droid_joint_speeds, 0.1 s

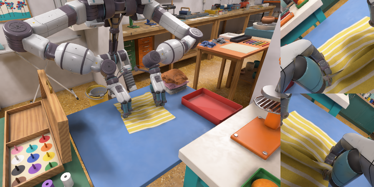R joints 95 67 -105 121 27 -56 83, 618 -294 18, 1 0 -100, 100 -7 1, 2, tips 23 51 150, 30 72 152, 6 74 152. L joints 83 24 -88 107 26 -78 77, 648 -98 19, 0 0 -100, -98 18 0, 0, tips 23 -52 150, 30 -72 153, 6 -72 152. Torso joints 486. Base. Camera 1302 -621 585, -73 46 -51, 55 83 -5

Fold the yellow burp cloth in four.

[0.00, 0.01, 0.00, 0.01, 0.00, 0.00, 0.00, 0.95, -0.001, -0.010, 0.000, 0.000, 0.000, 0.000, 0.000, 0.000, 0.000, -0.01, 0.00, 0.00, -0.01, -0.01, 0.01, 0.00, 0.95, 0.000, 0.000, 0.000, 0.000, 0.000, 0.000, 0.000, 0.000, 0.000, -0.001, 0.000, 0.000, 0.00]
